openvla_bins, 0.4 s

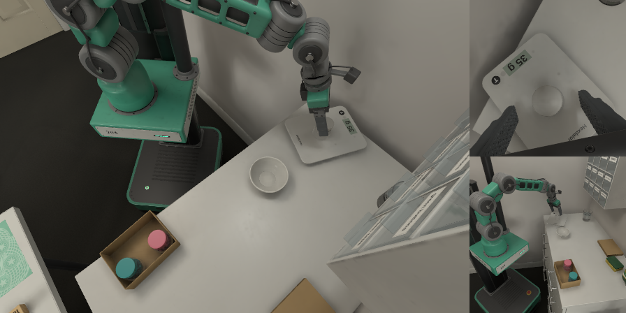R 259 -110 734, 38 49 79, -21 87 -44, 86. Camera 704, 0 -45 -89

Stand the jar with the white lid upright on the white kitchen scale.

109 102 87 128 128 128 200
